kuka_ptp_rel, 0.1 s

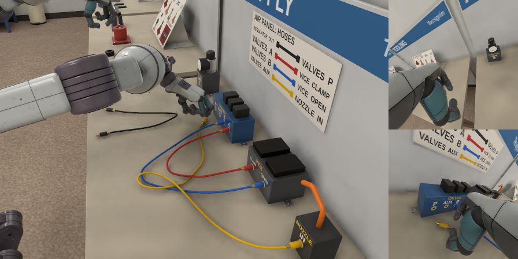R joints 141 17 -116 84 -116 87 -54, 919 -57 41, 23 -2 -97, 58 -80 15, 13, tips 24 35 133, 26 82 135, 9 54 93. L joints 153 69 -89 116 75 -97 68, 677 377 282, 0 0 -100, -90 -44 0, 13, tips 24 -35 133, 26 -82 135, 8 -54 93. Torso joints 305. Base. Camera 515 -1001 678, 31 76 -56, 92 -38 -1

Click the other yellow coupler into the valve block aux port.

R: PTP_REL {A1 -0.52, A2 -0.68, A3 -0.04, A4 -1.23, A5 0.06, A6 0.00, A7 0.01}
R: GRIP(12.9)
L: PTP_REL {A1 -0.04, A2 0.01, A3 -0.02, A4 -0.06, A5 -0.02, A6 0.06, A7 -0.05}
L: GRIP(13.3)
